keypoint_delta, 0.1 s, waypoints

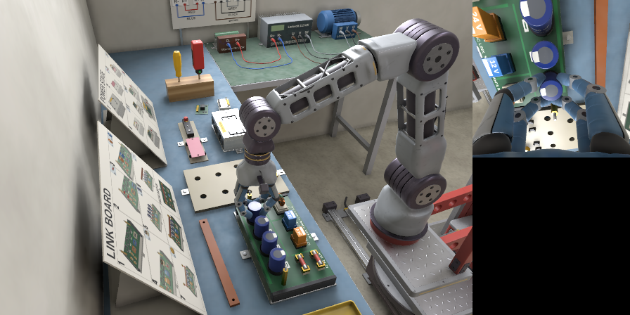R 45 653 625, -2 100 -8, -98 -3 -17, 16, tips 19 -16 145, 18 16 145, -18 5 142, -18 -5 142. Base. Camera 715, 0 62 79, 100 0 0

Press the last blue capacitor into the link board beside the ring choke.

R500502498486499501514501507t499528485i500459474m500470479r500529480 B500500500
